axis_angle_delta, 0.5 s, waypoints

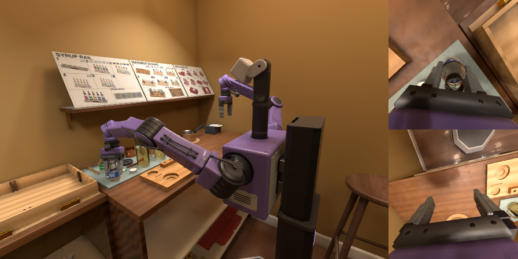R 379 -313 250, 0 0 -100, 0 100 0, 94. L 619 350 49, -13 16 -98, 75 66 0, 49. Base. Camera -178 688 428, 62 -75 -23, -77 -63 -4

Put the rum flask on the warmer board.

right position: -0.1 0.0 0.0
left position: -7.3 -8.0 3.7; rotation: 0.45 -0.89 0.07 0.1; gripper: 3.8
